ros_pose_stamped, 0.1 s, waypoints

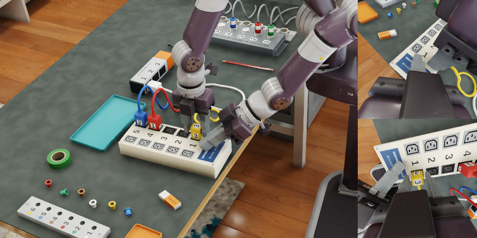R 301 -457 79, -1 0 -100, -8 -100 0, 40. L 339 -421 63, 39 -73 -56, -88 -47 0, 0. Camera 1371 26 1077, -69 -34 -63, -36 93 -11
right_pose: {position: {x: 0.3007, y: -0.4568, z: 0.0788}, orientation: {x: -0.999, y: 0.041, z: 0.003, w: 0.001}}
right_gripper: {position: 0.0399}
left_pose: {position: {x: 0.3385, y: -0.4207, z: 0.0633}, orientation: {x: 0.759, y: -0.454, z: 0.401, w: 0.240}}
left_gripper: {position: 0.0000}

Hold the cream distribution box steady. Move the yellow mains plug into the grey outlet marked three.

right_pose: {position: {x: 0.3006, y: -0.4569, z: 0.0702}, orientation: {x: -0.999, y: 0.035, z: -0.003, w: -0.003}}
right_gripper: {position: 0.0000}
left_pose: {position: {x: 0.3378, y: -0.4188, z: 0.0493}, orientation: {x: 0.763, y: -0.448, z: 0.399, w: 0.239}}
left_gripper: {position: 0.0001}
